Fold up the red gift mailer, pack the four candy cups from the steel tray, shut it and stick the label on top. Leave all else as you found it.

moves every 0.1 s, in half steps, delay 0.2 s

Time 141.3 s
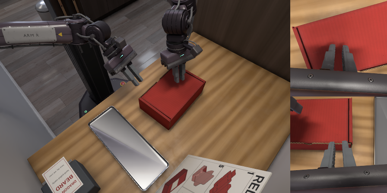C557 R490632349557570458440500420013e379571347 L530632353512596475409501458013e502574447

L535474492504522502500
L521482497502514501500
hold
hold
L499498502501500498500
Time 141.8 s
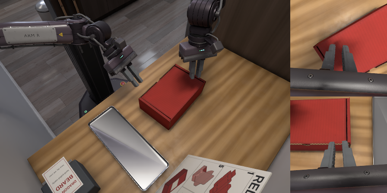C557 R490632349556571457439500421013e379571347 L541626351505597477403500478013e506570439

hold
hold
R502498501501500498500
R505496498502502496500
R508494493504504495500
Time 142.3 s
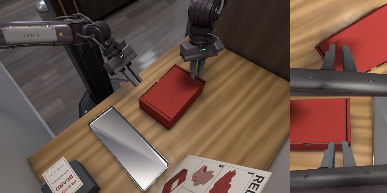C557 R490632349556571457439500420013e379571347 L541626351506597477402500478013e507570439

R513490491506506492500e498506510
R517486486509510489500e496508518
R520484480511512485500e495508520 L497498501
R521484472512514483500e495506522
R518484464515516482500e493508525
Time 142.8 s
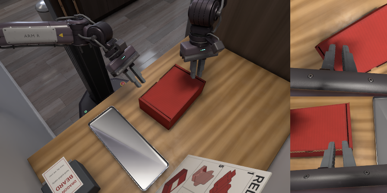C557 R493630346558569458436508424013e379572350 L541626351506597477402501478013e507570439

R515482458517518481500e492508527
R511482452518520480500e491508529
R503486444521522479500e490508533
R493490438522524477500e488508536
R482492433522526477500e487506538
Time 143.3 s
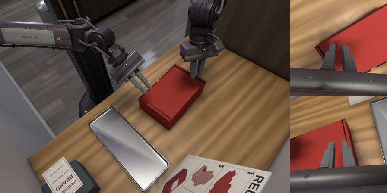C557 R499625335563565458427530438013e376574357 L541626351506597477402500478013e507570439

R471496429523526478500e486504540
R457500425523528478500e486502540
R442506425523528480500e485502542
R428510426523528480500e484500541
R417512431523530480500e484498541
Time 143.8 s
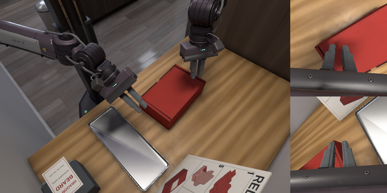C557 R491624314566561455425559471013e371575370 L541626351506597477402500478013e507570439

R406516435522530481500e484496541
R397518442522528481500e484496541
R390518452521528483500e484494539
R387516459517526486500e485492537
R387514468517526486500e486490535
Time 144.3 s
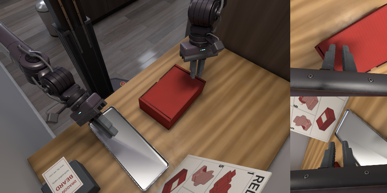C557 R469628296564559451433574502013e366574380 L541626351506597477402500478013e507570439

R389512478517524488500e486490531
R393510484514522489500e487490529
R401508490513520491500e488492525
R412506495510518492500e492492523
R427502497507514494500e494492517
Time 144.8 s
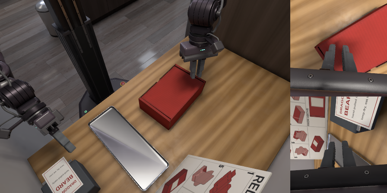C557 R435633288559560446448579532013e360571391 L541626350506597477402501478013e507570438

R440500501506510496500e494494513
R453500503506508496500e496496509
R468500503503506497500
R486498502503504499500
R497498503
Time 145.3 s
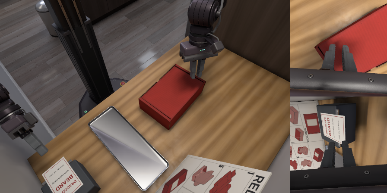C557 R418634287556561444456579543013e359569396 L541626350506597477402501478013e507570438

hold
hold
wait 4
R503502499498500499527
R506510496
R510522493
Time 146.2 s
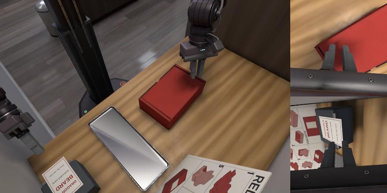C557 R417634287555562444457579544013e359569396 L541626350506597477402501478013e507570438

R511530490
R514530484
R518528480
R524518476
R524508476
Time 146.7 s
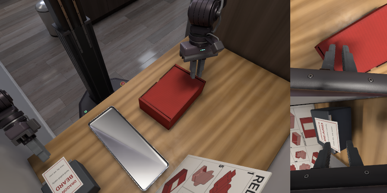C557 R420641283555561444457579544040e363572390 L541626350506597477402501478013e507570438

R519504482
R513502491
R505498498
R500496500
hold
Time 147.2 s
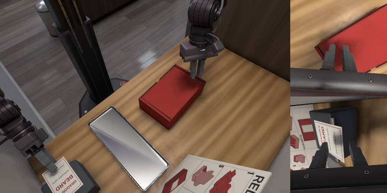C557 R425644278555561444457579544040e366574385 L541626350506597477402501478013e507570439

hold
R501498503499500502460 L499498502500500500517
hold
hold
R499498502
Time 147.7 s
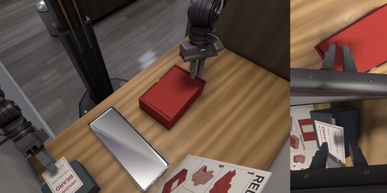C557 R426644278555562444457579544040e366574385 L541626350506597477402501478013e507570438

hold
hold
hold
hold
R500518500
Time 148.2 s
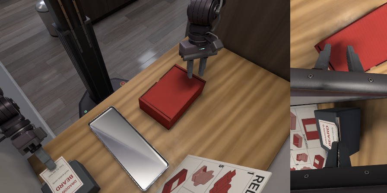C557 R425641278556560442458580542002e366574385 L540625351506597477402501478030e507570438

R502508501 L498500495
R503490499 L495498491
R508458493 L492494483
R515420487502500501500 L490492482
R517404492 L489492482
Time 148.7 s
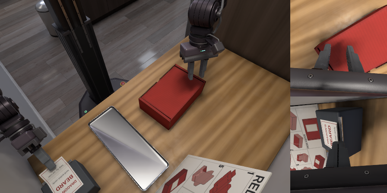C557 R426639277555561443457579544000e365574386 L540626349506597477402501478030e507570438

R518408513 L490494478
R540436538e499496522 L491492476
R562468557500498500500 L490494478
R576488565 L492492479
R579494567498498499500 L494494480
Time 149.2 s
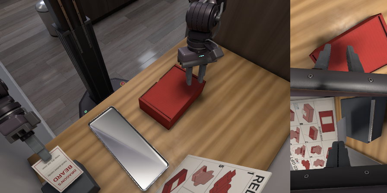C557 R434618281555562444457579544000e364573389 L538624342506597477402501478030e507568433

R579496567 L495496487
R579496567500498500500 L497496492
R579498567500498500500 L496496498
R577498568500498500500e528498526
R577496568
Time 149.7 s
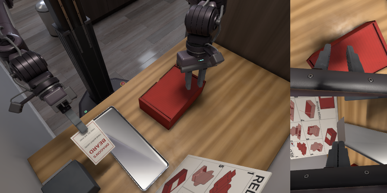C557 R456617299556562445456579543000e371573401 L537623337506597477402501478030e507566429

R578498566500498500500
R578498564e534502513 L499500502
R578496564498498499500e520508494
R578498566e521510488
R578498566500498500500e525514479
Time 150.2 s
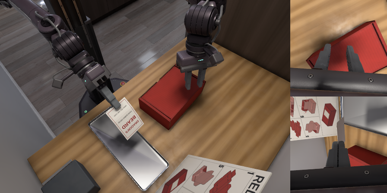C557 R478616317557562445455579542000e380572408 L536623337506597477402501478030e507566429

R578496566e528516467
R576498565e535516466
R576498565500498500500e544514467
R576498565e551512466
R573502562e555512457
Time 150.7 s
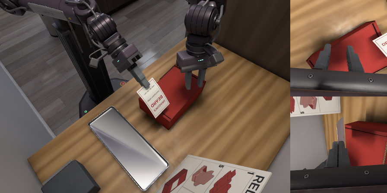C557 R502616337558561446455579541000e389576400 L536623337506597477402501478030e507566429

R565508554500498500500e554510450
R541518532e535506457
R514526508e516504474
R500518500
hold
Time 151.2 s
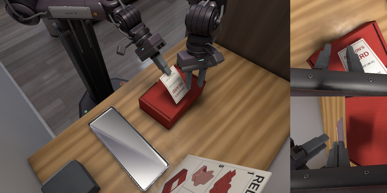C557 R516620348558561446454579541000e399579390 L537623337506597477402500478030e507566429

hold
hold
hold
hold
R496498498 L500498500
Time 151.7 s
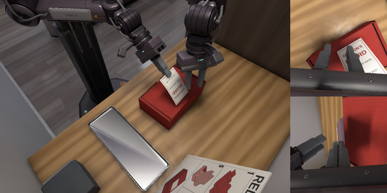C557 R516621348558561447454579541000e399579390 L537623338506597477402500478030e507566429

hold
hold
hold
R498504499 L495502502
R498510499 L489506499
R500514500 L481512498
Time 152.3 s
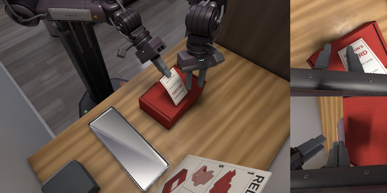C557 R516621348558561447454579541000e399579390 L537623337506597477402500478030e507566429

R497520501 L477518496
R490526507 L475522497
R483532514 L475524497
R479536517 L475526497
R479540517 L477528498
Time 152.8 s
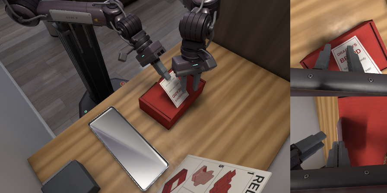C557 R516626348558561447454579541000e399579390 L532628337506597477402500478030e506567430

R482540516 L482532501
R487532509 L488532503
R493526506e502500495 L492532503
R495520506e503500493 L494530504
R497510503 L497520503
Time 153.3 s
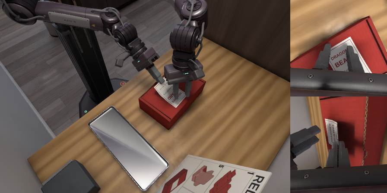C557 R511636352558561447454579541000e396579392 L528636336506597477402501478030e506568431

L497514503
L497514501
L497514501
R497498501 L497510501
hold
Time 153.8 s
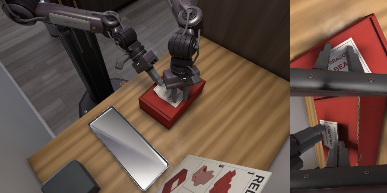C557 R511639353559561447454579541000e397579391 L527643337506597477402501478030e506568431

hold
R498500499
hold
L497508501
hold
R498500499500500500514
R498500499500500500510
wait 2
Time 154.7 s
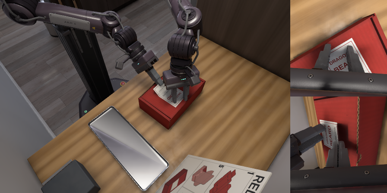C557 R511640353559561447454579540000e397579391 L527643337506597477402501478030e506568431

R498498499
hold
R497496503
R490490507
R481484518
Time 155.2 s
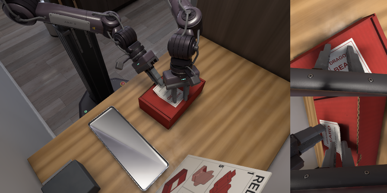C557 R511639353559561447454579540010e397579391 L527643337506597477402501478030e506568431

R469486530
R462500535
R464526532
R475548521
R492558507
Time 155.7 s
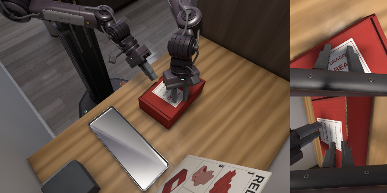C557 R504638359558561447454579541010e391578394 L527643337506597477403501478030e506568431

R503554497e525502489 L497508503
R507536490e524502487 L493508506
R506520492e517502492 L485508513
L477510522
R501504498 L470510528
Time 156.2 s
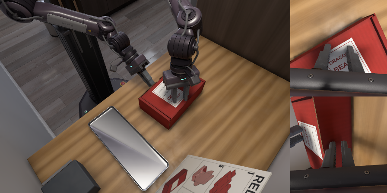C557 R503651360559561447454579540010e394578394 L527643337506597477403501478030e506568432

L468510532
L467510533
L467510533
L465510534501500503500
L465510533
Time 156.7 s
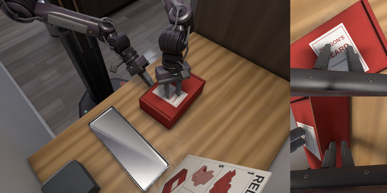C557 R503652360559561447454579540010e394578394 L520643343507597476402501478030e503572440

L467510533
L468512532
L472510527
L477510522
L484510517
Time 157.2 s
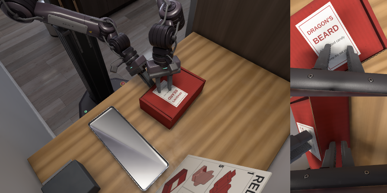C557 R503652360559561447454579540010e394578394 L512643350506597476402501478030e501574448

hold
hold
hold
R494492504500502500540 L494496508504500502540
R484484510500502500540 L494480508
R469472519500500500540 L502448505499498502500
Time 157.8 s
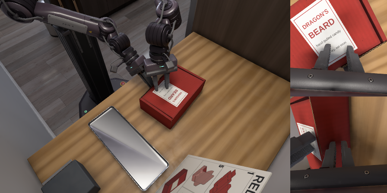C557 R503652360559561447454579540010e394578394 L511643351506597476402501478030e500575449

R455460517500500500540 L510428511496494500500
R445456499500500500540 L529428524493490497500
R444458479501500498527 L547436537491484496500
R445460466e435492473 L559444544489480495500
R448460461 L563450546487480494500
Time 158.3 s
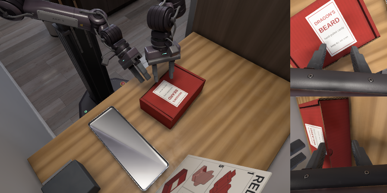C557 R494643362558561447454579541057e382577396 L514630355507596474403501474054e495577452

R449462462 L561452545487482494500e496500538
R451466467 L553454542486482496500
R462474476 L538464533491486496500
R476484485 L523478522495492498500
R489492491 L511488509
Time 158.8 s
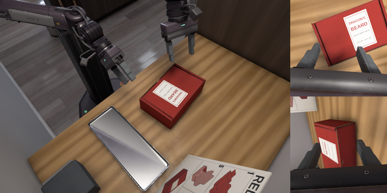C557 R480633352558561447455579541070e365573389 L531616367517592464410500457070e491578462

R496498498
hold
hold
hold
hold
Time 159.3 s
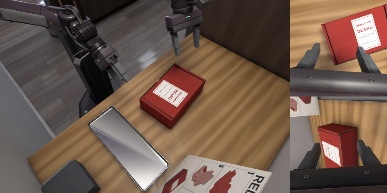C557 R477631350558561447455579541070e362572388 L534613370519591463411500454070e490578463

R497500501 L497500501
L497500501
hold
R497500501
hold
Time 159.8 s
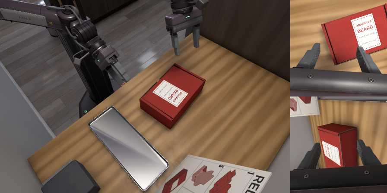C557 R477631350558561447455579541070e362572388 L534613370519591463411500454070e490578463

hold
hold
hold
hold
hold
